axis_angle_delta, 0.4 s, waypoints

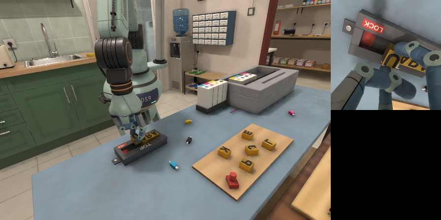R 372 -248 64, 1 1 -100, 10 99 2, 33, tips 0 29 102, 21 10 148, -20 10 148. Base. Camera 802 -419 371, -73 52 -45, 61 79 -7

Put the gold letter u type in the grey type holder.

position: 0.0 0.2 -1.5; gripper: 1.8; thumb: 0.0 0.0 0.0; index: -1.7 -0.3 -0.7; middle: 1.7 -0.1 -0.6
base: 0.0 0.0 0.0
